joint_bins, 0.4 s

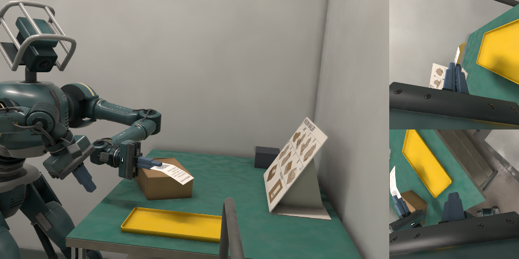R joints 104 65 -95 97 112 -68 42, 516 -269 910, 27 45 -85, -15 -85 -50, 0. L joints 84 10 -102 102 -5 -95 11, 564 -25 915, 100 4 -4, -4 0 -100, 0. Torso joints 243. Base. Camera 1141 -1024 1251, -41 89 -19, 90 43 6

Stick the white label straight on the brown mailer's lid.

128 128 128 128 128 128 128 0 128 128 128 128 128 128 128 0 128 115 90 163
